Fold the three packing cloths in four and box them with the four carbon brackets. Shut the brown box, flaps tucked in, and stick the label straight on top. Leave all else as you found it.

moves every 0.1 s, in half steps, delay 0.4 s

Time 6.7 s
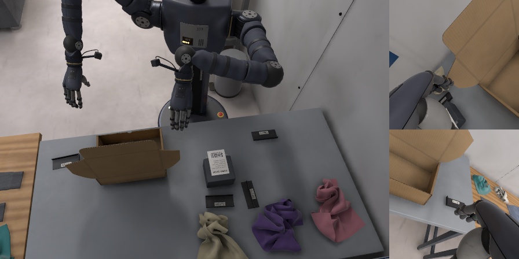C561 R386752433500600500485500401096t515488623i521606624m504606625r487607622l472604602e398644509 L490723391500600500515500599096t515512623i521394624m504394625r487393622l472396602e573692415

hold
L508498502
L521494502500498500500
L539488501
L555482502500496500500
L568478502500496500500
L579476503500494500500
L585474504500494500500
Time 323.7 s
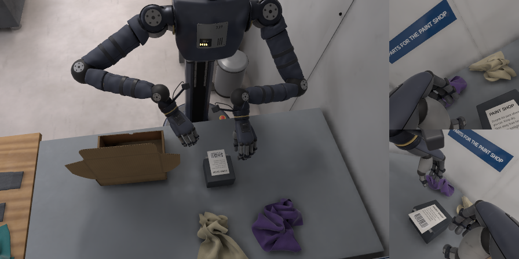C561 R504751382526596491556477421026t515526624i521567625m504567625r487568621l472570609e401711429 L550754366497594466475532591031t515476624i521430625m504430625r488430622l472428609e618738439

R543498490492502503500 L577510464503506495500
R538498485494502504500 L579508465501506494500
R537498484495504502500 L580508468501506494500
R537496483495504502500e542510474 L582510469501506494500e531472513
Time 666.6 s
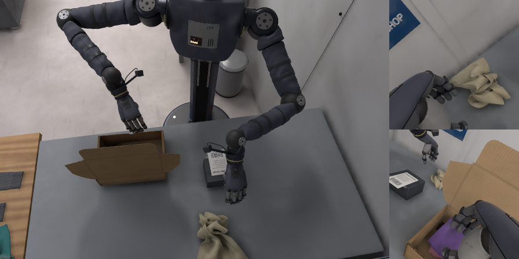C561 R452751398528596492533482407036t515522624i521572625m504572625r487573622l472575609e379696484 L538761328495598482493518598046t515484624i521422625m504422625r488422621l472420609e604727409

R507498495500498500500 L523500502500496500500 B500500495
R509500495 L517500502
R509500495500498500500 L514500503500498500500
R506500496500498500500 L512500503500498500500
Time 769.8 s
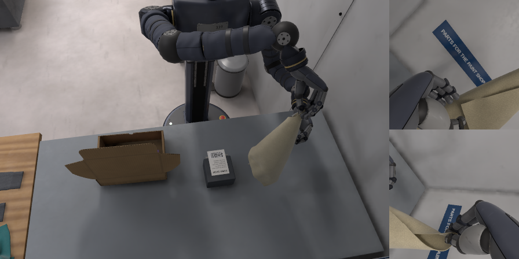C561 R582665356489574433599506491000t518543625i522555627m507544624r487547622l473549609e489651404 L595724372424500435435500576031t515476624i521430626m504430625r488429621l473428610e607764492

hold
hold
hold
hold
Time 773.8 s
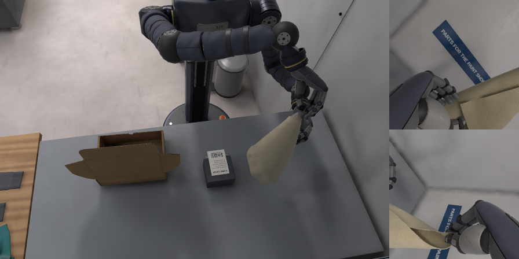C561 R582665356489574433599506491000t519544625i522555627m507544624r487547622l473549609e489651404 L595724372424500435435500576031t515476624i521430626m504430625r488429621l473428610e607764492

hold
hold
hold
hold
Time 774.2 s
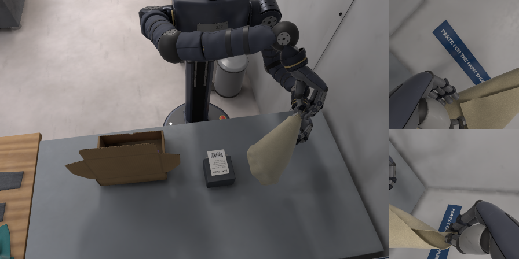C561 R582665356489574433599506491000t519544625i522555627m507544624r487547622l473549609e489651404 L595724372424500435435500576031t515476624i521430626m504430625r488429621l473428610e607764492

hold
hold
hold
hold
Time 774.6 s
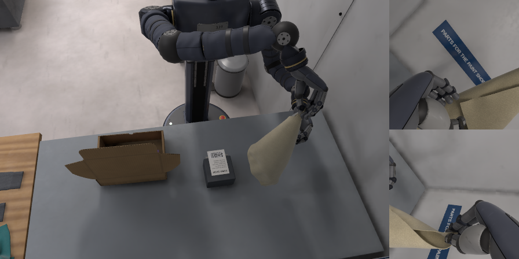C561 R582665356489574433599506491000t519544625i522555627m507544624r487547622l473549609e489651404 L595724372424500435435500576031t515476624i521430626m504430625r488429621l473428610e607764492

R499496502498496504500 L504500502
R497490501495494506500e496484507 L507502504497502501500
R496484503491488509500e492474512 L511504505
R496478505488484512500e491470513 L514504507499500502500
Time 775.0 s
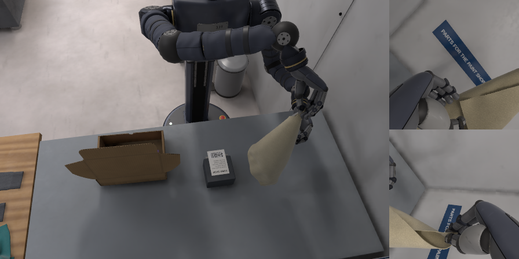C561 R582665356489574433599506491000t519544625i522555627m507544624r487547622l473549609e489651404 L595724372424500435435500576031t515476624i521430626m504430625r488429621l473428610e607764492

R495476506486480515500e493470514 L516504508498500504500
R493472505482478518500e494476513 L518506509
R491472505482478518500e494484508 L520508510496500503500
R494472504482478518500 L521508508
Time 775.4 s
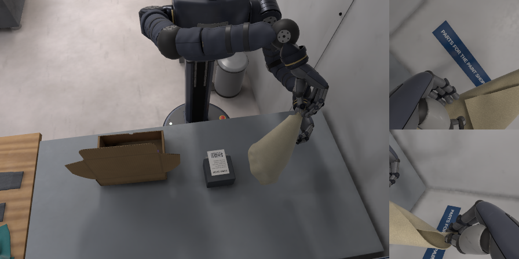C561 R581663356490571430599510496000t519544625i522555627m507544624r487547622l473549609e489648405 L596725373423499436436500577031t515476624i521430626m504430625r488429621l473428610e609763493

R494470504482478518500 L521508508496500503500
R491470505482476518500e490480511 L520506510
R491470505484476519500e490474515 L518508509498500504500
R491468505482478518500e493478514 L516508508498500504500
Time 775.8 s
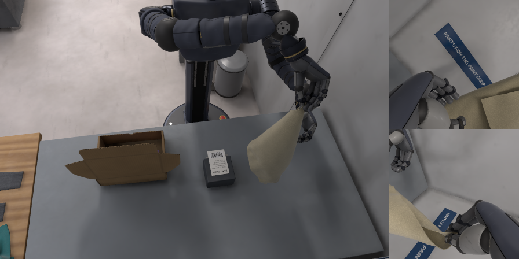C561 R580656357494559420596524510000t519544625i522555627m507544624r487547622l473549609e487643408 L600726375423496436436500577031t515476624i521430626m504430625r488429621l473428610e612761497

R493468505482478518500 L517508506496500503500
R493468505482478518500 L516510503496500503500
R494468504483480521500 L513510504498500504500
R494470504482482523500 L512512503497500505500
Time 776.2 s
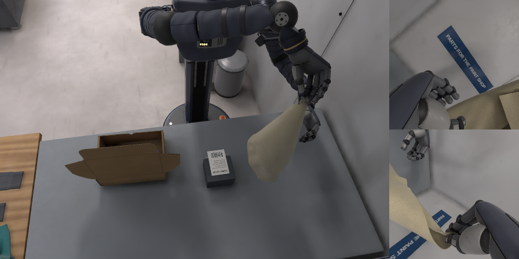C561 R579649357501548412589539522000t519544625i522555627m507544624r487547622l473549609e486639410 L605728376423493436436500577031t515476624i521430626m504430625r488429621l473428610e615759500

R495470506481484522500 L512512503495500506500
R495470506480488523500 L510512503492500507500e477512498
R496468505479488525500 L506512501494500508500
R497468505481488526500 L506514501494500508500
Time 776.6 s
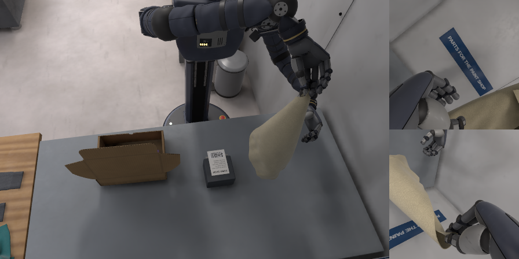C561 R578642358509537408579555529000t519544625i522555627m507544624r487547622l473549609e485636412 L608730377423490436436500577031t515476624i521430626m504430625r488429621l473428610e615759502

R497468505481488524500 L506516501494500508500
R495466506480488523500 L503516499493500510500
R495464506479488525500 L503514499491500509500
R495464506479488525500 L501514498492500507500
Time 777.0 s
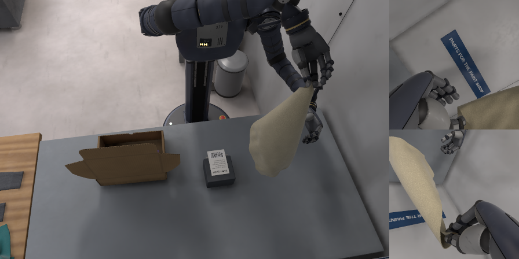C561 R577635359513525404564572527000t519544625i522555627m507544624r487547622l473549609e487634415 L610732378424483437436500577031t515476624i521430626m504430625r488429621l473428610e611761501

R496466505479488525500 L503516499494500508500
R496466505480490523500 L504516500494500508500
R497468505482490523500e507484521 L503514499494500508500e480506490
R496472505486490520500 L501510498495500506500e489502495
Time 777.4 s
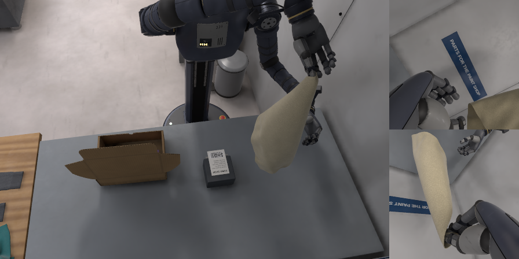C561 R576628360518513403548585520000t519544625i522555627m507544624r487547622l473549609e490631418 L611735378425475438436500577031t515476624i521430626m504430625r488429621l473428610e602765499

R496478503489492514500 L501508498496500505500e496502498
R499486502491496509500 L501506498
R500492500496498505500 L500504500499500502500
hold
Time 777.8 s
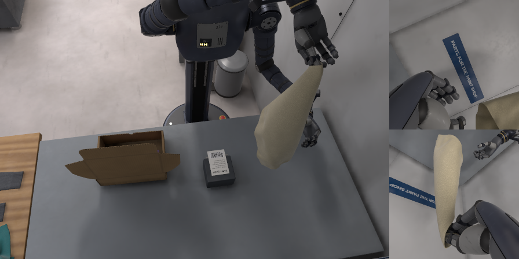C561 R576620361525503403531594511000t519544625i522555627m507543624r487547622l473549609e492628422 L612738377427468439436500577031t515476624i521430626m504430625r488429621l473428610e596767496

hold
R497500501
hold
hold
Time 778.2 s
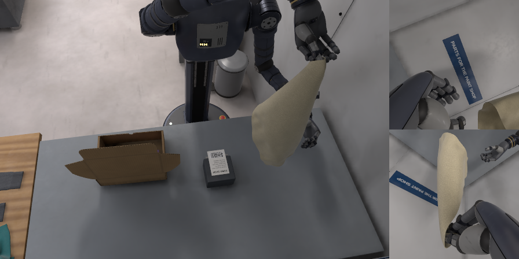C561 R576618361528500404525597507000t519544625i522555627m507543624r487547622l473549609e492627424 L612739377428465440436500577031t515476624i521430626m504430625r488429621l473428610e596767495

hold
hold
hold
hold
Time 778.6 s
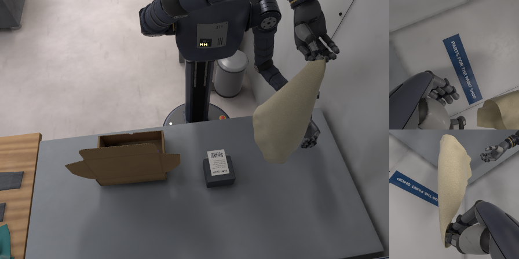C561 R576618361528500404525597507000t519544625i522555627m507543624r487547622l473549609e492627424 L612739377428465440436500577031t515476624i521430626m504430625r488429621l473428610e595767495

hold
hold
hold
hold
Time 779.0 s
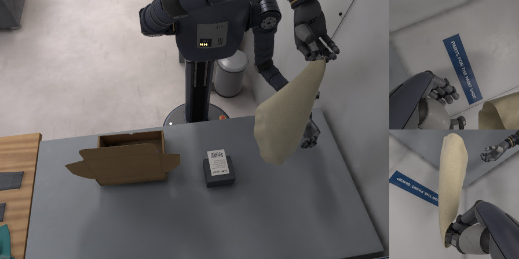C561 R576618361527500404525597507000t519544625i522555627m507543624r487547622l473549609e492627424 L612739377428465440436500577031t515476624i521430626m504430625r488429621l473428610e595767495

hold
hold
hold
hold
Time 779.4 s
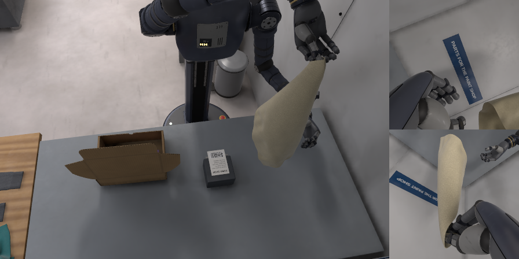C561 R576618361527500404525597507000t519544625i522555627m507543624r487547622l473549609e492627424 L612739377428465440436500577031t515476624i521430626m504430625r488429621l473428610e595767495

hold
hold
hold
hold
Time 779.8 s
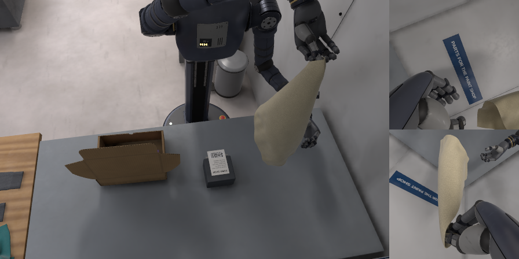C561 R576618361527500404525597507000t519544625i522555627m507543624r487547622l473549609e492627424 L612739377428465440436500577031t515476624i521430626m504430625r488429621l473428610e595767495

hold
hold
hold
hold
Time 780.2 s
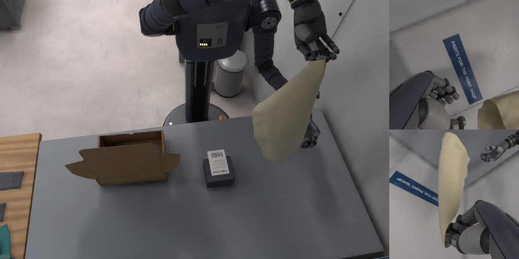C561 R576618361527500404525597507000t519544625i522555627m507543624r487547622l473549609e492627424 L612739377428465440436500577031t515476624i521430626m504430625r488429621l473428610e595767495

hold
hold
hold
hold
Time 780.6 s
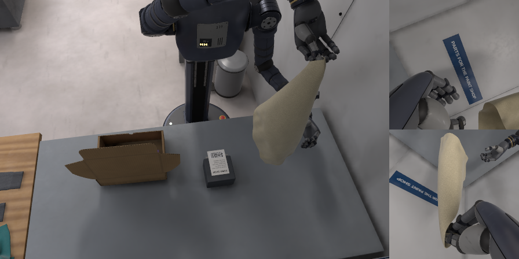C561 R576618361527500404525597507000t519544625i522555627m507543624r487547622l473549609e492627424 L612739377428465440436500577031t515476624i521430626m504430625r488429621l473428610e595767495

hold
hold
hold
hold
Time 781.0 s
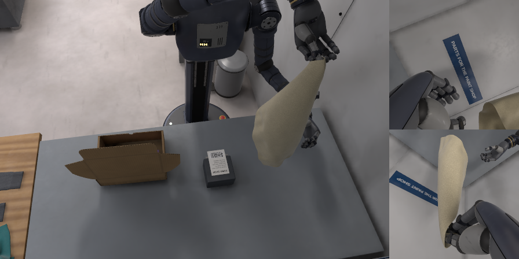C561 R576618361527500404525597507000t519544625i522555627m507543624r487547622l473549609e492627424 L612739377428465440436500577031t515476624i521430626m504430625r488429621l473428610e595767495

hold
hold
hold
hold
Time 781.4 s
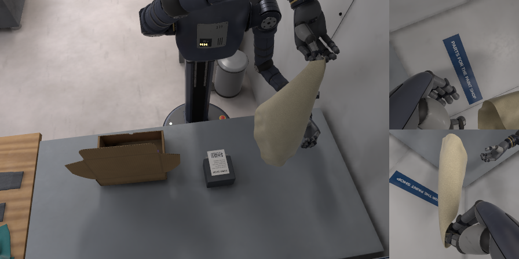C561 R576618361527500404525597507000t519544625i522555627m507543624r487547622l473549609e492627424 L612739377428465440436500577031t515476624i521430626m504430625r488429621l473428610e595767495

hold
hold
hold
hold
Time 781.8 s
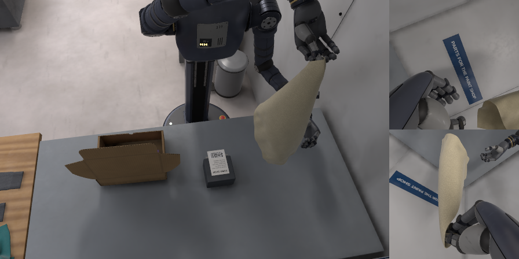C561 R576618361527500404525597507000t519544625i522555627m507543624r487547622l473549609e492627424 L612739377428465440436500577031t515476624i521430626m504430625r488429621l473428610e595767495

hold
hold
hold
hold
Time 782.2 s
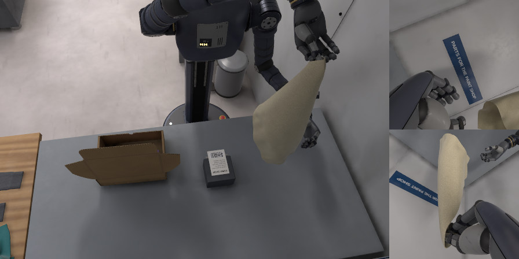C561 R576618361527500404525597507000t519544625i522555627m507543624r487547622l473549609e492627424 L612739377428465440436500577031t515476624i521430626m504430625r488429621l473428610e595767495

hold
hold
hold
hold
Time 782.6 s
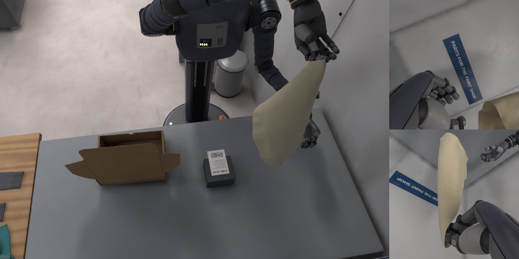C561 R576618361527500404525597507000t519544625i522555627m507543624r487547622l473549609e492627424 L612739377428465440436500577031t515476624i521430626m504430625r488429621l473428610e595767495

hold
hold
hold
hold
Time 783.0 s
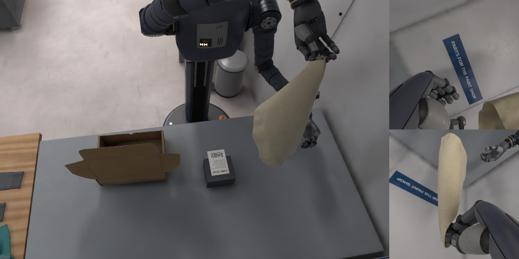C561 R576618361527500404525597507000t519544625i522555627m507543624r487547622l473549609e492627424 L612739377428465440436500577031t515476624i521430626m504430625r488429621l473428610e595767495

hold
hold
hold
hold
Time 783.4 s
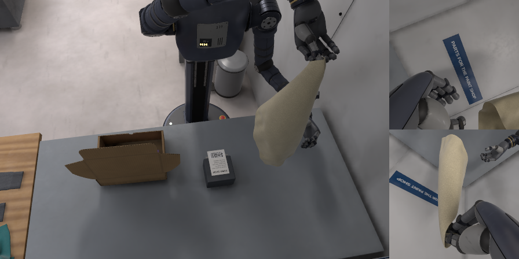C561 R576618361527500404525597507000t519544625i522555627m507543624r487547622l473549609e492627424 L612739377428465440436500577031t515476624i521430626m504430625r488429621l473428610e595767495

hold
hold
hold
hold
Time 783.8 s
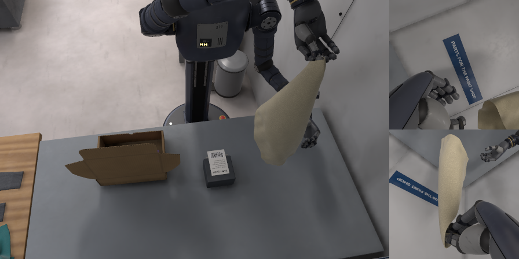C561 R576618361527500404525597507000t519544625i522555627m507543624r487547622l473549609e492627424 L612739377428465440436500577031t515476624i521430626m504430625r488429621l473428610e595767495

hold
hold
hold
hold
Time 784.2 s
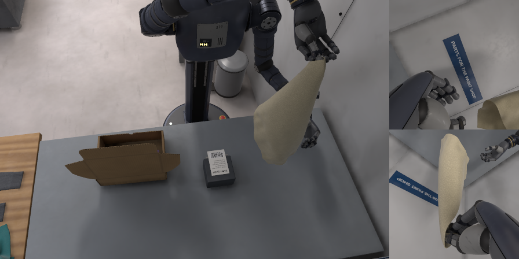C561 R576618361527500404525597507000t519544625i522555627m507543624r487547622l473549609e492627424 L612739377428465440436500577031t515476624i521430626m504430625r488429621l473428610e595767495

hold
hold
hold
hold
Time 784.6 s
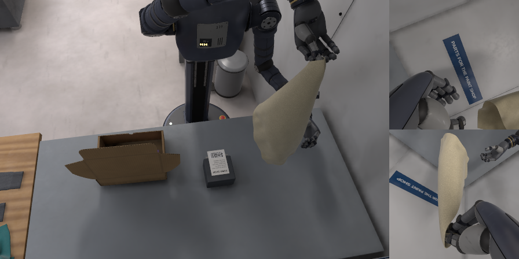C561 R576618361527500404525597507000t519544625i522555627m507543624r487547622l473549609e492627424 L612739377428465440436500577031t515476624i521430626m504430625r488429621l473428610e595767495

hold
hold
hold
hold
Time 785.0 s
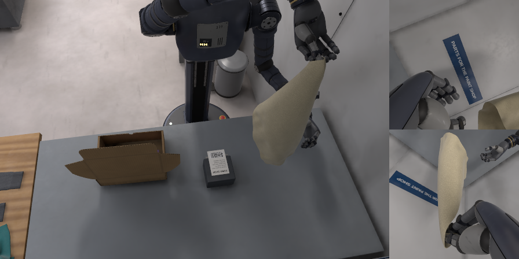C561 R576618361527500404525597507000t519544625i522555627m507543624r487547622l473549609e492627424 L612739377428465440436500577031t515476624i521430626m504430625r488429621l473428610e595767495

hold
hold
hold
hold
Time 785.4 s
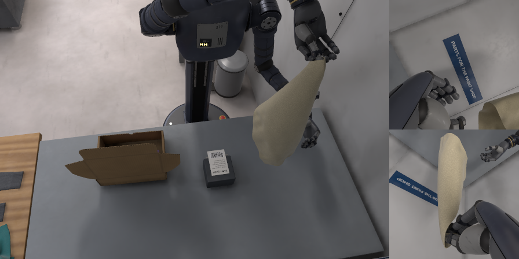C561 R576618361527500404525597507000t519544625i522555627m507543624r487547622l473549609e492627424 L612739377428465440436500577031t515476624i521430626m504430625r488429621l473428610e595767495

hold
hold
L496500494499502502500
L492502489499506502500
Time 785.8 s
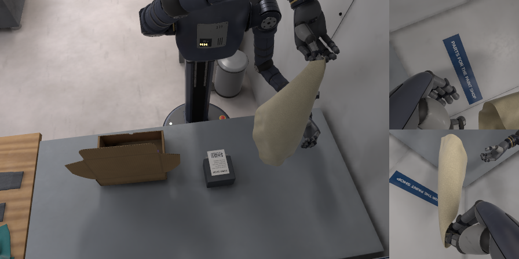C561 R576618361527500404525597507000t519544625i522555627m507543624r487547622l473549609e492627424 L612739377428465440436500577031t515476624i521430626m504430625r488429621l473428610e595767495

L485504481498512504500
L481506475497514505500
L477506469496518507500
L474508467496520509500
L472508466494520508500
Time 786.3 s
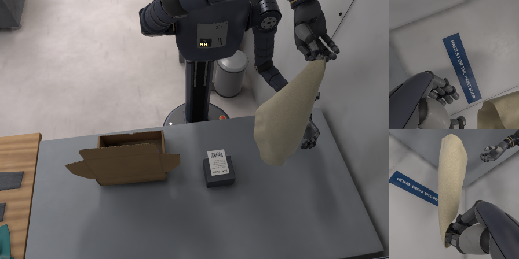C561 R576618361527500404525597507000t519544625i522555627m507543624r487547622l473549609e492627424 L611739376427464442437500578031t515476624i521430626m504430625r488429621l473428610e595767494

L472508466495520506500
L473508464496520507500
L473506464496520507500
L470506465496520507500
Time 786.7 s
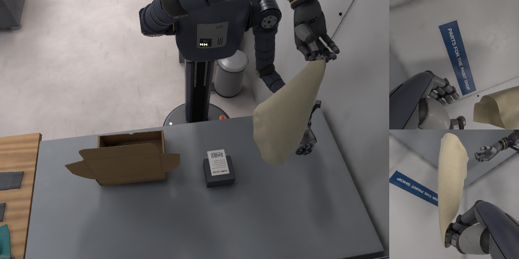C561 R576618361527500404525597507000t519544625i522555627m507543624r487547622l473549609e492627424 L606740371422459452448499585031t515476624i521430626m504430625r488429621l473428610e596767486

L470502465496520507500
L470500465496516507500
L469496467499512506500
L468494469500510504500e501488467
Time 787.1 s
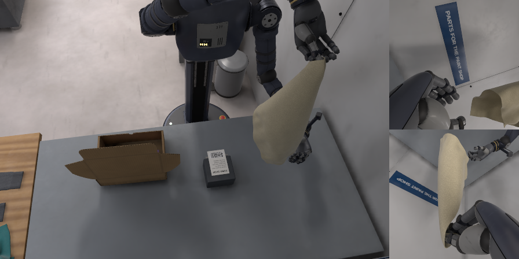C561 R576618361527500404525597507000t519544625i522555627m507543624r487547622l473549609e492627424 L601742365419454464460500591031t515476624i521430626m504430625r488429621l473428610e596766475

L470490470500510504500
L470490470500510504500
L468490469500512504500
L468490471497512505500
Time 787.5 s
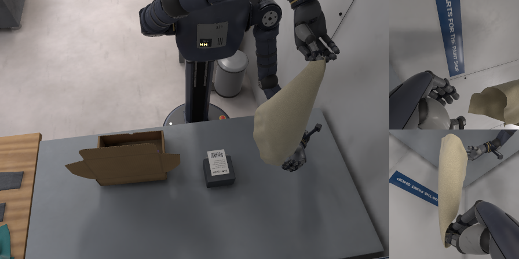C561 R576618361527500404525597507000t519544625i522555627m507543624r487547622l473549609e492627424 L593742357418448477473500596031t515476624i521430626m504430625r488429621l473428610e596763464

L467488473497512505500
L467484477
L468478484
L467474490
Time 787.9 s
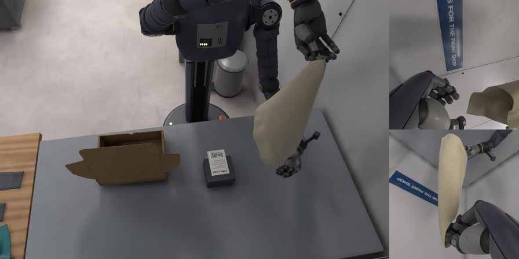C561 R576618361527500404525597507000t519544625i522555627m507543624r487547622l473549609e492627424 L588740351418445483480500598031t515476624i521430626m504430625r488429621l473428610e595760457

L469470496
L470472497
L475478497
L481484497
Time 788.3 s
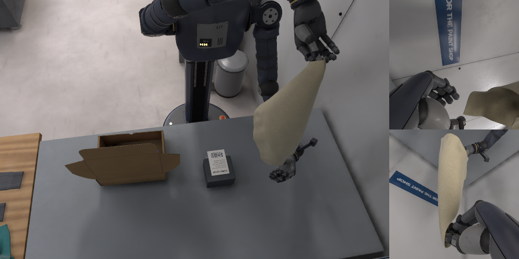C561 R576618361527500404525596507000t519544625i522555627m507543624r487547622l473549609e492627424 L580736346419443489486501599031t515476624i521430626m504430625r488429621l473428610e592758451

L487488498
L493494501
L497498501
hold
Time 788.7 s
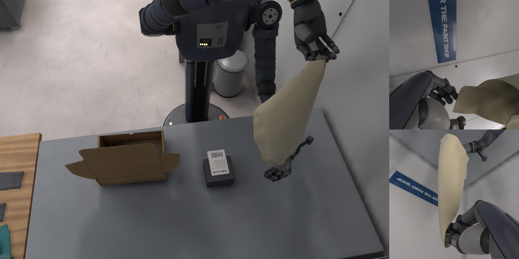C561 R576618361527500404525596507000t519544625i522555627m507543624r487547622l473549609e492627424 L574731345419443489486501599031t515476624i521430626m504430625r488429621l473428610e590759451

hold
hold
hold
hold
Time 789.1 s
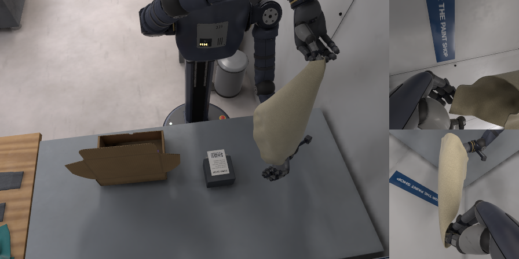C561 R576618361527500404525597507000t519544625i522555627m507543624r487547622l473549609e492627424 L572729345419443489486501599031t515476624i521430626m504430625r488429621l473428610e589759451

hold
hold
hold
Lt500499500i500502500m500501500
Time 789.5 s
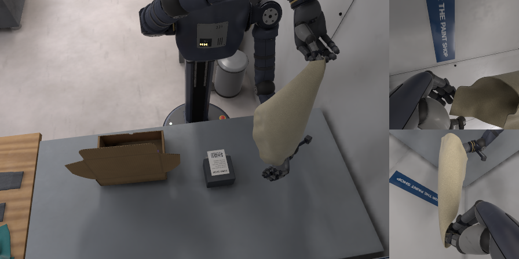C561 R576618361527500404525597507000t519544625i522555627m507543624r487547622l473549609e492627424 L572729345419443489486501599031t515476624i521430626m504430625r488429621l473428610e589759451

Lt500495500i500507500m500505500r500504500l500504500
hold
Lt500496500i500507499m500505500r500504500l500505500
Lt500496500i500507499m500505500r500504500l500505500
Lt500496500i500506500m500505500r500504500l500506500
Lt500496500m500505500r500504500l500506500
Lt500496500i500505500m500505500r500504500l500506500
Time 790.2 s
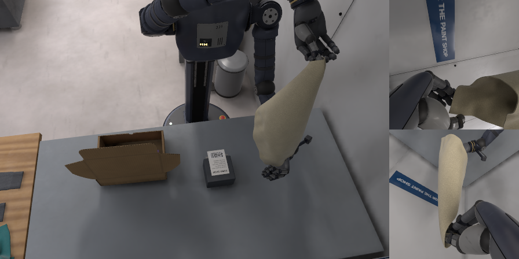C561 R576618361527500404525597507000t519544625i522555627m507543624r487547622l473549609e492627424 L572729345419443489486501599023t515472624i521436626m504434625r488432621l473431610e589759451

Lt500496500i500506500m500505500r500504500l500506500
Lt500496500i500506500m500505500r500504500l500506500
Lt500496500i500506499m500505500r500504500l500506499
Lt500496500i500506499m500505500r500504500l500506499
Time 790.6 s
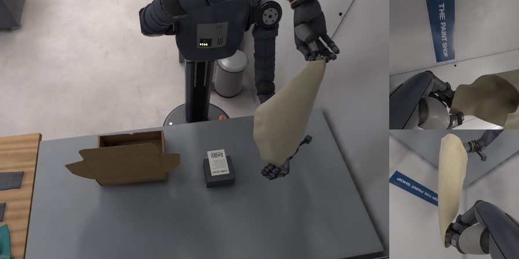C561 R576618361527500404525597507000t519544625i522555627m507543624r487547622l473549609e492627424 L572729345419443489486501599011t515467624i521443626m504440625r488437621l472438610e589759451

Lt500495500m500506500r500504500l500506500
Lt500494500m500506500r500504500
Lt500496499m500501499r500506500
Lt502481493i499511496m501505497r500508500
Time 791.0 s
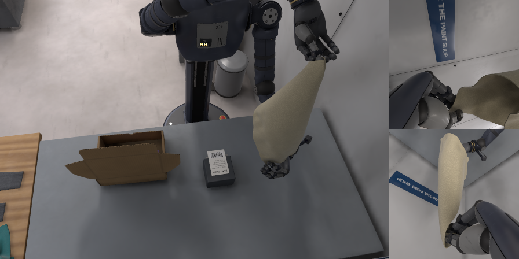C561 R576618361527500404525597507000t519544625i522555627m507543624r487547622l473549609e492627424 L572729345419443489486501599001t515463625i521449626m504446626r488442621l472446609e589759451

Lt504469486i498517492m501508495
Lt505462481i497521490m501510495
hold
Lm501509495
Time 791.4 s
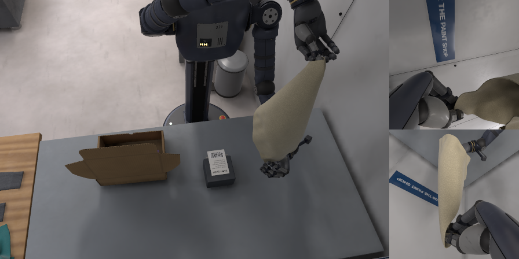C561 R576618361527500404525597507000t519544625i522555627m507543624r487547622l473549609e492627424 L572729345419443489486501599000t515464626i521450625m504450626r488448621l472451610e589759451

hold
hold
hold
hold
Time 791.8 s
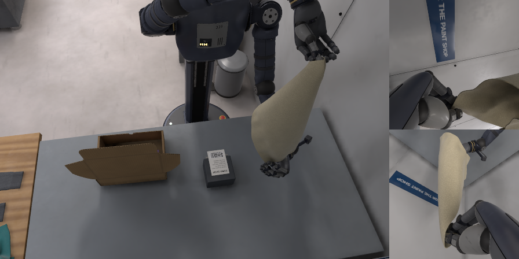C561 R576618361527500404525597507000t519544625i522555627m507543624r487547622l473549609e492627424 L572729345419443489486501599000t514461625i521451625m504451625r488453621l472451610e589759451

hold
hold
hold
hold
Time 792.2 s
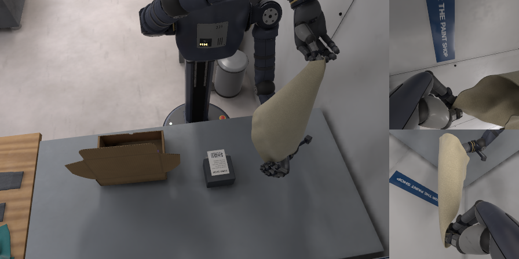C561 R576618361527500404525597507000t519544625i522555627m507543624r487547622l473549609e492627424 L572729345419443489486501599000t514461625i521451625m505451625r488453621l472451610e589759451

hold
hold
hold
hold
R493502501501500498500 L505496503499498497500
